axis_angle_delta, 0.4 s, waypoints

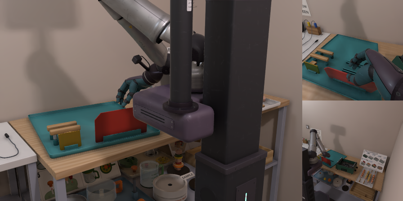R 398 52 152, 16 51 -85, 99 -13 10, 20, tips 15 29 125, 23 64 125, 6 64 126, -10 40 66, -22 39 59. Base. Camera -650 665 520, 78 -56 -29, -59 -81 -1

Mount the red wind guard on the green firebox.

position: 0.0 0.2 -3.7; rotation: 1.00 0.05 0.03 0.5; gripper: 1.9; thumb: 0.0 0.1 0.0; index: 0.0 0.0 0.1; middle: 0.0 0.0 0.0; ring: 0.0 0.0 0.0; little: 0.0 0.0 0.0
base: 0.0 0.0 0.0
